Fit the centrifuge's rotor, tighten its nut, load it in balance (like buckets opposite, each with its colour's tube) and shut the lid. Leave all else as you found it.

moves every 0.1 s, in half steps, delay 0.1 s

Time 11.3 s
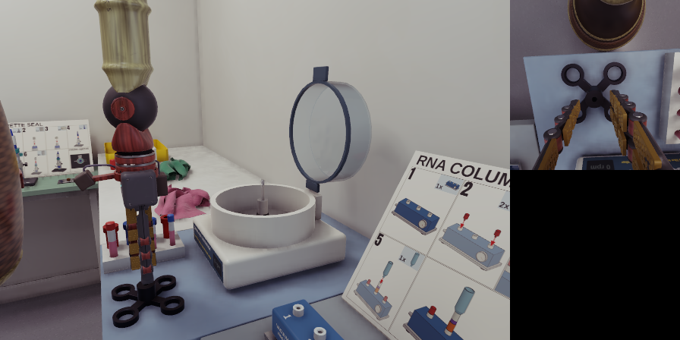C514 R447579390499600500460500592046e439404389

hold
hold
hold
Re492506499
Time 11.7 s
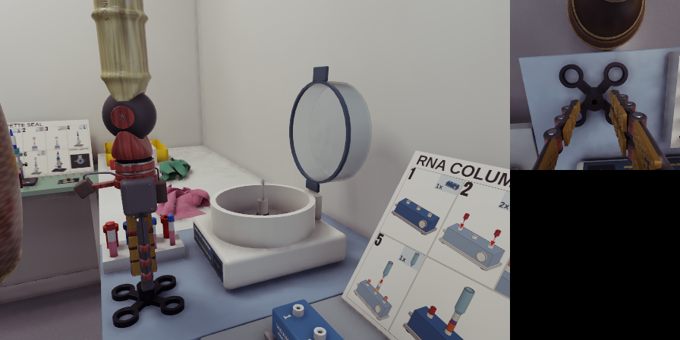C514 R447581390499600500461500592046e436408388

hold
hold
R494494501
hold
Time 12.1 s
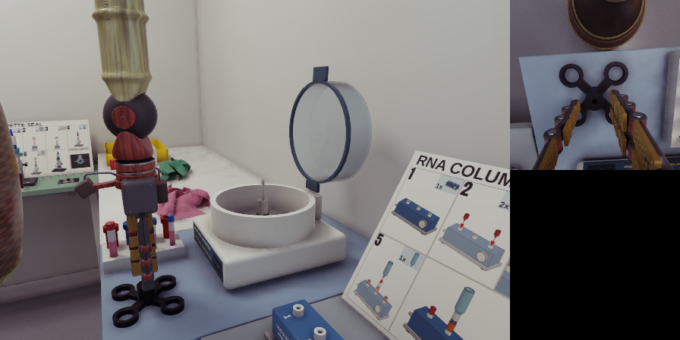C514 R447581390499600500461500592046e436408388

hold
hold
hold
R498514498500500500500
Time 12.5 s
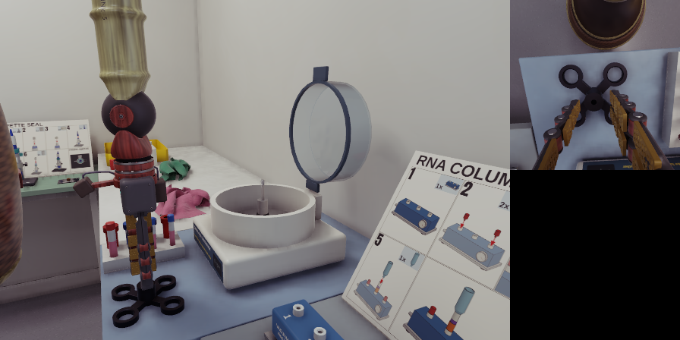C514 R447581390499600500461500592046e435407388

R496528497500500500476
R494534497
R498528500
R498516500
